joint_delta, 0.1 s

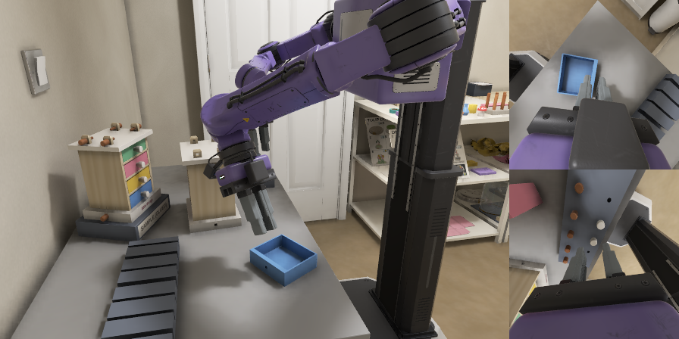R joints 65 50 92 122 47 93 103, 363 -108 88, -9 15 -98, -85 -52 0, 32. L joints 93 57 62 101 41 115 -51, 432 372 97, -26 43 -87, 85 52 0, 14. Torso joints 791. Base. Camera 520 936 428, -12 -92 -36, -99 14 -3

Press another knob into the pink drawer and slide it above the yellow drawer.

R487496499492491492500500 L501500500500500501500500 B500500500
